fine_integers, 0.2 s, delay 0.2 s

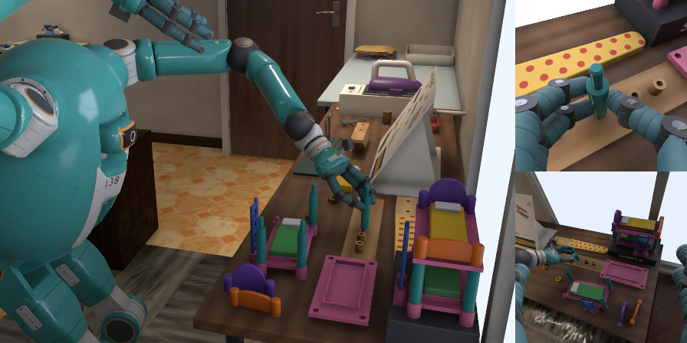R 404 -237 484, 83 24 -50, 24 -97 -8, 126, tips 0 -75 146, 12 74 147, -12 74 147. L 698 15 75, 64 -48 -60, -60 -80 0, 8, tips 0 11 144, 12 -15 146, -12 -12 146. Base. Camera 611 -1115 599, -12 92 -37, 99 13 -1
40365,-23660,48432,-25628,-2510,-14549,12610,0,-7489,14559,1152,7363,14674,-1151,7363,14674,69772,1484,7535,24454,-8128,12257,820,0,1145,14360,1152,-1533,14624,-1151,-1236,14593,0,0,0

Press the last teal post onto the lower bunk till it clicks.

40368,-23671,48419,-25630,-2509,-14548,12610,0,-7487,14559,1151,7360,14675,-1152,7360,14675,69769,1530,9868,24453,-8126,12252,0,0,-2313,11878,1151,1671,12925,-1151,1731,12892,9,3,0
